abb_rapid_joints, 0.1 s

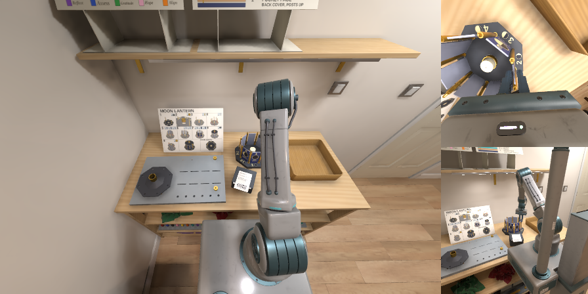R joints -4 45 -25 98 26 43 11, 578 -131 137, 0 0 -100, -71 -71 0, 12. Torso joints 602. Base. Head -1 49. Camera 2 149 811, 66 -1 -75, -1 -100 0
MoveAbsJ [-3.7,45.2,-24.9,98.3,26.0,42.5,10.6], vmax, fine, tool0;
g_MoveTo 12.3;
Set_torso [602.4];
Set_base [0.0,0.0,0.0];
Set_head [-0.6,48.7];

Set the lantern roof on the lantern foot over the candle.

MoveAbsJ [-5.0,41.0,-26.8,98.0,23.8,46.7,12.1], vmax, fine, tool0;
g_MoveTo 24.0;
Set_base [0.0,0.1,0.0];
Set_head [-0.6,48.6];
